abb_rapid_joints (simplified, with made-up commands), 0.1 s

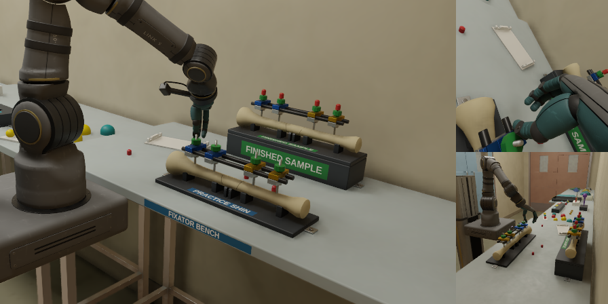R joints 73 -3 44 126 49 47 -91, 407 -80 119, 0 1 -100, 86 50 0, 28, tips 17 22 104, 20 62 105, 6 62 105. Torso joints 528. Base. Camera -393 -775 423, 76 57 -31, 62 -78 7
MoveAbsJ [73.4,-3.0,43.6,126.2,49.1,47.2,-91.5], v10, fine, tool0;
g_MoveTo 27.9;
Set_thumb [16.9,21.8,103.8];
Set_index [19.6,62.3,105.4];
Set_middle [5.6,62.1,105.1];
Set_torso [528.0];
Set_base [0.0,0.0,0.0];

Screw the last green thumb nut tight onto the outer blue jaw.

MoveAbsJ [74.0,-0.7,42.8,124.5,47.2,47.2,-91.9], v100, fine, tool0;
g_MoveTo 29.4;
Set_thumb [10.9,19.8,103.8];
Set_index [19.5,62.4,105.4];
Set_middle [5.5,62.2,105.0];
Set_base [0.1,0.1,0.0];
